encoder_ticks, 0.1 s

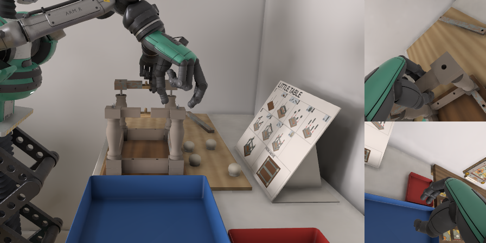R joints 99 79 -71 99 71 -81 38, 535 -440 306, 1 1 -100, 94 -34 1, 42, tips 16 19 124, 24 75 126, 7 75 126, -10 40 66, -21 39 60. L joints 130 11 -122 85 108 -103 146, 499 94 226, -4 -1 -100, -5 -100 1, 16, tips 16 -32 125, 21 -64 127, 3 -62 126, -10 -40 66, -22 -39 60. Torso joints 235. Base. Camera 464 -1143 459, 11 96 -27, 99 -10 4
3177,2945,1244,3175,2851,1129,2484,42,16,19,124,24,75,126,7,75,126,-10,40,66,-21,39,60,3525,2172,656,3018,3272,879,3711,16,16,-32,125,21,-64,127,3,-62,126,-10,-40,66,-22,-39,60,235,0,0,2048

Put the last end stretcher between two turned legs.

3178,2946,1244,3176,2851,1128,2484,42,16,19,124,24,75,126,7,75,126,-10,40,66,-21,39,59,3521,2174,654,3023,3266,886,3718,4,14,-34,124,21,-56,125,4,-59,124,-10,-40,67,-21,-39,60,235,0,0,2048
